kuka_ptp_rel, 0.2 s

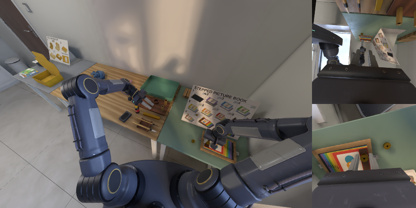R joints 44 27 22 128 -60 33 -125, 321 -325 820, 0 0 -100, 44 90 0, 31. L joints 5 49 1 78 33 81 53, 494 73 964, -32 -80 -50, 93 -38 0, 24. Torso joints 509. Base. Head 4 50. Camera 50 5 1518, 64 5 -77, 7 -100 0

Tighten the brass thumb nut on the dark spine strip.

R: PTP_REL {A1 3.05, A2 0.60, A3 3.70, A4 -0.07, A5 -1.50, A6 1.67, A7 -21.02}
R: GRIP(0.0)
